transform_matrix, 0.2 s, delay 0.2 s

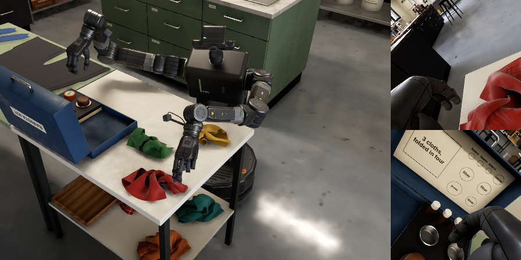R 476 -527 202, 10 -4 -99, 93 -34 11, 40, tips 15 20 124, 23 74 126, 6 74 125, -10 40 66, -21 39 60. L 811 35 60, 22 2 -97, -97 -4 -22, 67, tips 15 -6 124, 24 -88 125, 6 -88 125, -9 -40 66, -22 -39 59. Base. Camera 1781 335 1044, -77 -20 -61, -28 96 3
right matrix: 0.340 0.935 0.104 0.476 0.940 -0.338 -0.036 -0.527 0.001 0.110 -0.994 0.202; gripper: 0.040; thumb: 0.015 0.020 0.124; index: 0.023 0.074 0.126; middle: 0.006 0.074 0.125; ring: -0.010 0.040 0.066; little: -0.021 0.039 0.060
left matrix: 0.040 -0.974 0.223 0.811 -0.999 -0.037 0.017 0.035 -0.008 -0.224 -0.975 0.060; gripper: 0.067; thumb: 0.015 -0.006 0.124; index: 0.024 -0.088 0.125; middle: 0.006 -0.088 0.125; ring: -0.009 -0.040 0.066; little: -0.022 -0.039 0.059
base: 0.000 0.000 0.000

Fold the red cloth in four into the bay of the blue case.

right index: 0.023 0.075 0.125
left matrix: -0.105 -0.985 0.135 0.827 -0.994 0.105 -0.010 0.031 -0.004 -0.135 -0.991 0.036; gripper: 0.074; thumb: 0.015 -0.002 0.124; index: 0.024 -0.091 0.125; middle: 0.006 -0.092 0.125; little: -0.021 -0.039 0.059
